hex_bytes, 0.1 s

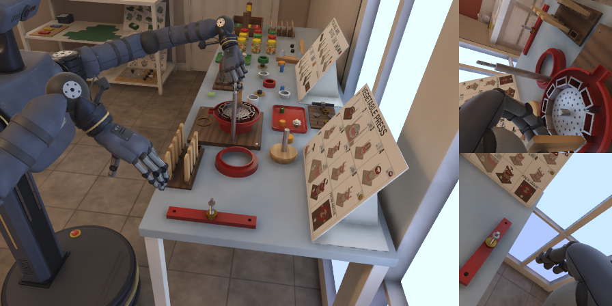R -180 486 575, 0 100 0, 99 0 -13, 96, tips 15 -12 123, 21 106 124, 4 106 125, -13 107 122, -28 104 102. L 56 534 1156, 45 89 -8, 12 3 99, 11, tips 14 -32 125, 24 -58 125, 6 -59 125, -10 -43 56, -22 -42 51. Base. Camera 689, 2 59 81, 100 -4 0

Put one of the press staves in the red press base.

8008008008008008000008008008008008008008008008008008008008008008007D27E073A7DF8137D0D3C80080080080080080080080080080180981A7FC80D80E800800800
